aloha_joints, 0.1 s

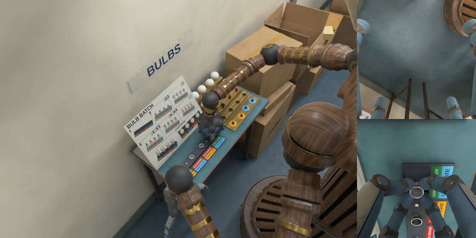R joints 17 65 -97 100 64 -88 -52, 558 87 34, 0 0 -100, -72 69 0, 20, tips 0 -19 178, 20 0 178, 0 20 179, -19 0 178. L joints -66 -66 102 139 82 -116 111, 318 538 261, 0 0 -100, 0 -100 0, 195, tips 0 110 179, 110 0 179, 0 -110 179, -110 0 179. Torso joints 357. Base. Camera 52 723 1219, 48 -40 -78, -74 -66 -11
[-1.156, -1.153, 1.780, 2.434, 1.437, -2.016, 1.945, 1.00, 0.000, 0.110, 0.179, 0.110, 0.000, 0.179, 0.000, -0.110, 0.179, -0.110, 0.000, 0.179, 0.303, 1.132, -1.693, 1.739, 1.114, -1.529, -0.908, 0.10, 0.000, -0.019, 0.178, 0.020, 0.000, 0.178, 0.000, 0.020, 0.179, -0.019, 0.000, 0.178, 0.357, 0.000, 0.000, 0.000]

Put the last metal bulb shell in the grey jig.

[-1.156, -1.153, 1.780, 2.434, 1.437, -2.016, 1.945, 1.00, 0.000, 0.110, 0.179, 0.110, 0.000, 0.179, 0.000, -0.110, 0.179, -0.110, 0.000, 0.179, 0.303, 1.131, -1.694, 1.738, 1.113, -1.528, -0.908, 0.11, 0.000, -0.021, 0.178, 0.022, 0.000, 0.178, 0.000, 0.022, 0.178, -0.021, 0.000, 0.178, 0.357, 0.000, 0.000, 0.000]
